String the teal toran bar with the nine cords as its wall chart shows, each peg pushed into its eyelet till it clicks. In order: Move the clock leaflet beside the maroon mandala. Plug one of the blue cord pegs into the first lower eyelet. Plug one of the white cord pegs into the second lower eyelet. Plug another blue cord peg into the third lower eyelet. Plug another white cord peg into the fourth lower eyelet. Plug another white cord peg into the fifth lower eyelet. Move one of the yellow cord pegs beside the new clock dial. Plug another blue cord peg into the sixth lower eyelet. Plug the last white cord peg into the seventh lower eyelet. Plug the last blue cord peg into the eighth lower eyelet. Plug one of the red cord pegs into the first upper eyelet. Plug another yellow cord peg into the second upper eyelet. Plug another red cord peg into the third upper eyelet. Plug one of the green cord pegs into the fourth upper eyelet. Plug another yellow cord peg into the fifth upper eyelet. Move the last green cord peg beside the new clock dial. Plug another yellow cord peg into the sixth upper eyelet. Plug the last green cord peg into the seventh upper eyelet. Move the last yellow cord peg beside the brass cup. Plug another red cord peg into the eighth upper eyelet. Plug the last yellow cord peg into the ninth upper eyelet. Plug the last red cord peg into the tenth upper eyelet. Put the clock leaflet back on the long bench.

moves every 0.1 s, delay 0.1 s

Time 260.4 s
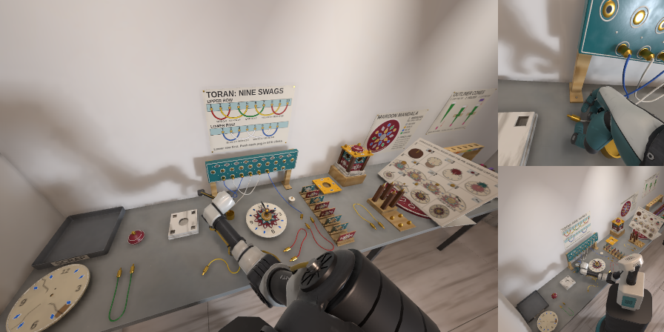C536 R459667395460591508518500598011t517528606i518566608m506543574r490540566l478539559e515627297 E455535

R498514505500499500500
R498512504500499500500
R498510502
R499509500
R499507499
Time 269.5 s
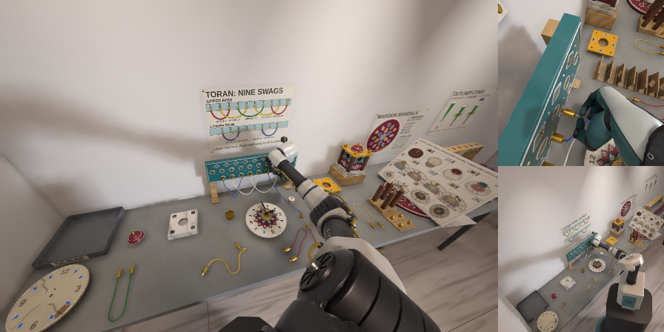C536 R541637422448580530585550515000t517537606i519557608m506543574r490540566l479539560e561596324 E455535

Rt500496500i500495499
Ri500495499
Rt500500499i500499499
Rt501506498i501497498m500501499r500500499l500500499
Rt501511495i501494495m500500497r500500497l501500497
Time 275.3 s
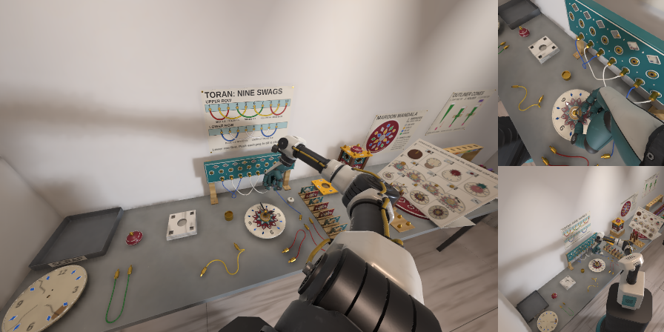C535 R529626381493577436439547563012t517528606i517567608m507544574r490540566l479539560e579575323 E455535

B494468500
B493465501
B493462501
B492459501
B492458500
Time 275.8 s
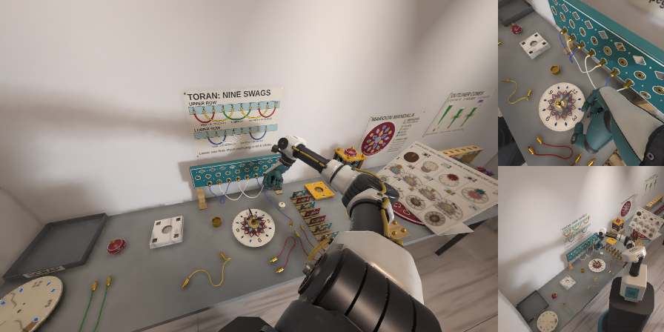C536 R528626381493577436439547563012t517528606i517567608m507544574r490540566l479539560e577575322 E455535

B492458500
B492459500
B492461500
B493465500
B494470501
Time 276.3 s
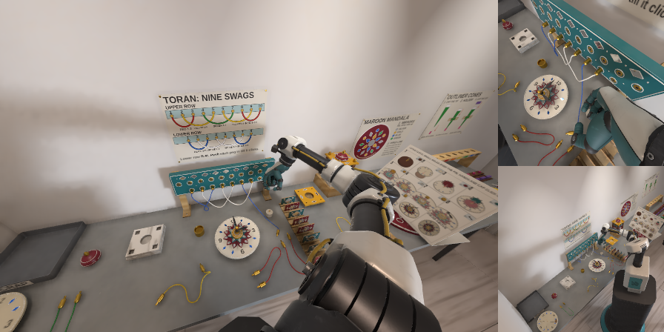C536 R528626381493577436439547563012t517528606i517567608m507544574r490540566l479539560e576575321 E455535

B495475501
B496480500
B497487500
B499494500
hold
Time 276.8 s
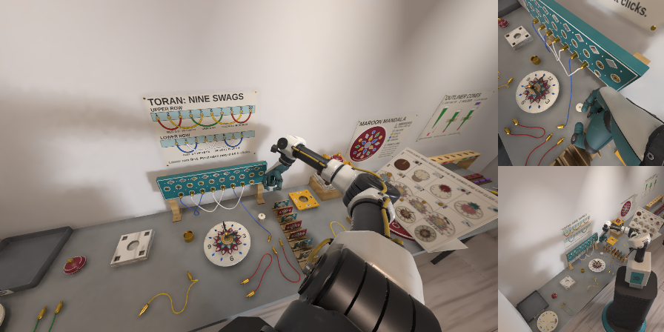C536 R527626381493577436439547563012t517528606i517567608m507544574r490540566l479539560e577574322 E455535

hold
hold
hold
hold
R500509493501493503500
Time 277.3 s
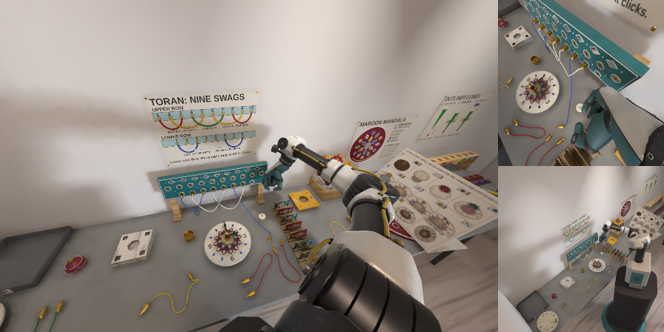C536 R528626381493577436439547564012t517528606i517567608m507544574r490540566l479539560e579575323 E455535

R498521486503485506500
R498536477505475511500
R498545472506469515500
R500551468508465517500
R500553466510465519500
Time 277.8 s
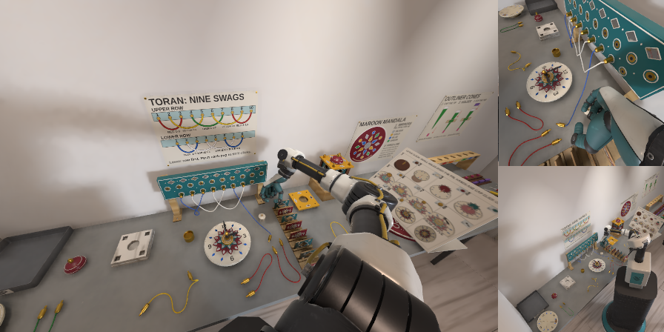C536 R528640373502580441415532541012t517528606i517567608m507544574r490540566l479539560e579580321 E455535

R503551467511467519500
R505547469511471518500
R506538474510477514500
R506526481508483510500
R504514489504490506500
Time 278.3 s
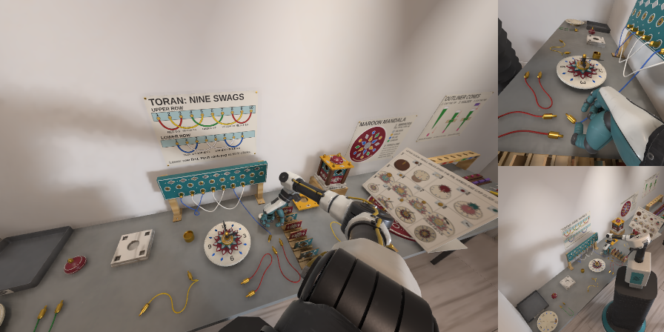C536 R529663360503590457400503499012t517528606i517567608m507544574r490540566l479539560e578592315 E455535

hold
hold
hold
hold
R495505497501498499500
R491512495501495499500
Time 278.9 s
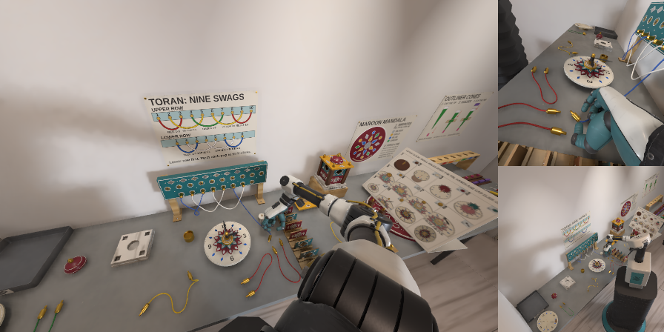C536 R530666359502591459400500493012t517528606i517567608m507544574r490540566l479539560e578594313 E455535

R489516494500494500500
R491514495500495500500
R494512496
R496511496501498499500
R498509497
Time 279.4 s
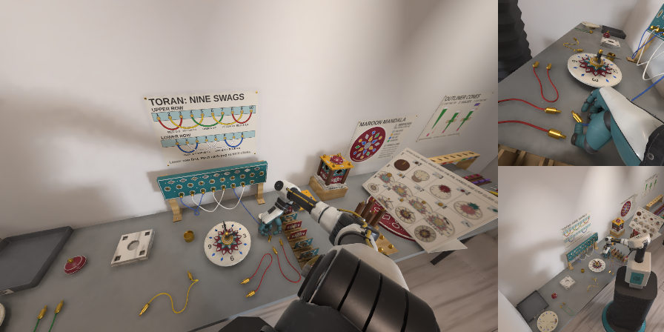C536 R527673357506591460401500486012t517528606i517567608m507544574r490540566l479539560e572602312 E455535

R499507497
R500505498
R500504498
hold
hold
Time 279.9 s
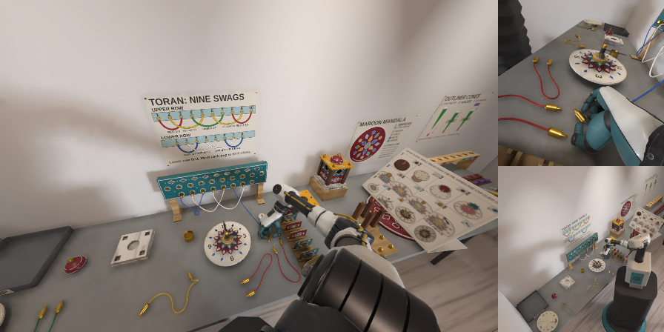C536 R527677356507591460401501485012t517528606i517567608m507544574r490540566l479539560e569605311 E455535

R499499499500500500500
hold
Ri500499500
Rt500505500i500495500
hold
Ri500495500
Ri501495500
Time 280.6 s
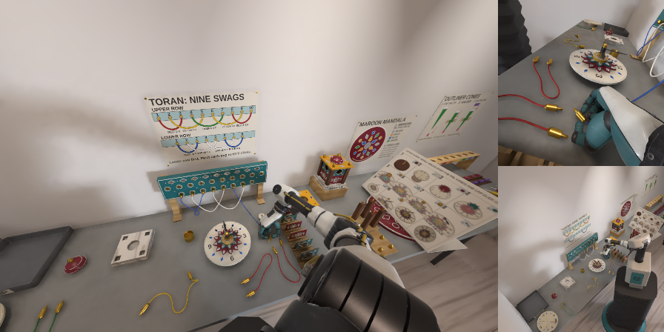C536 R527677356507591460401501485007t518531606i518563608m507544574r490540566l479539560e569605311 E455535

Ri501495500
Rt500498500i501495500
Rt500500499i500499499
Rt500504498i500495497m500500498r500500498l500501498
Rt501509497i501493496m500500497r500500497l500500497
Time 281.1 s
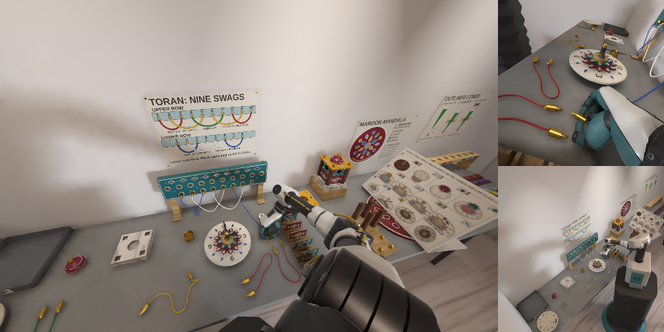C536 R527677356506591460401501485004t518531606i519558608m507544574r490540566l479539560e569605311 E455535

R500498499m500500497l501500497
R499492500t501504499i501496499m500500497r500500497l501500497
R499482503t500503499m500500497r500500497
R497473505500501499500m500500497l500500498
R496470506499503498500t500504499m500500497r500500497l500500498
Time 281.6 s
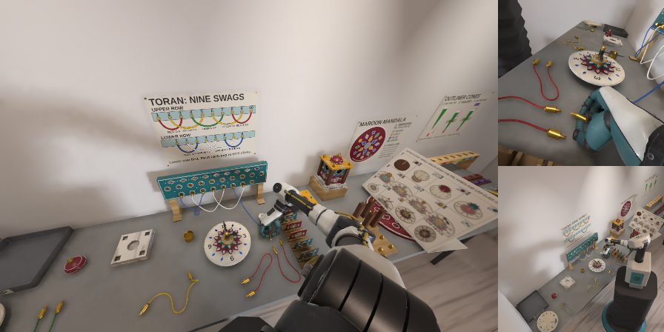C536 R526674357507591460401501485002t518534606i519558608m507544569r490540561l479539555e570604311 E455535

R492473506497508495500m500500497l500500498
R488479506495514491500
R484485505494519488500m500500497r500501498l500501498
R483489506494522487500
R482490507494524486500
